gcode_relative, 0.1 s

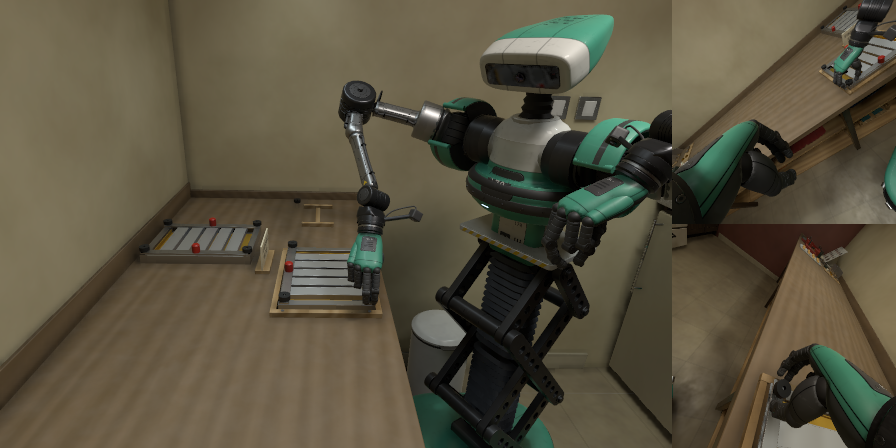R 419 -61 49, -1 0 -100, 66 75 -1, 35, tips 15 22 124, 24 72 125, 6 71 125, -10 41 64, -22 40 58. L 327 309 285, -1 0 -100, -88 48 1, 16, tips 15 -31 125, 23 -61 126, 7 -62 126, -10 -40 66, -21 -39 59. Base. Camera 944 625 573, -49 -79 -38, -86 52 3

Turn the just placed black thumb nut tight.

T1 G91 G1 X0.7 Y-0.4 Z0.4 A0.1 B0.0 C2.9 S35.0
T2 G91 G1 X0.0 Y0.0 Z0.0 A0.0 B0.0 C0.0 S15.7
